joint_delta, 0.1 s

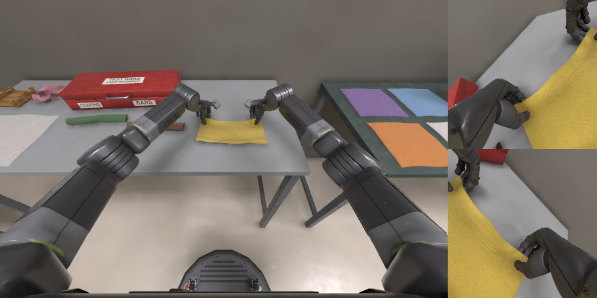R joints 65 18 -53 54 45 -58 13, 688 -145 880, 2 1 -100, 96 27 2, 14, tips 15 32 124, 21 62 125, 4 61 125, -13 62 122, -28 64 109. L joints 68 12 -60 51 44 -56 21, 689 85 877, 2 -1 -100, -97 26 -2, 12, tips 15 -33 124, 21 -60 125, 4 -60 125, -12 -61 122, -28 -61 109. Torso joints 310. Base. Head 0 49. Camera 86 0 1396, 64 0 -77, 0 -100 0

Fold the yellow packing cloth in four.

R492501502501485534504508t500496500i500504500m500504500r500504500l500505500 L495505496503489536510509t500505500i499496501m500495500r500496500l500494500 B500500500
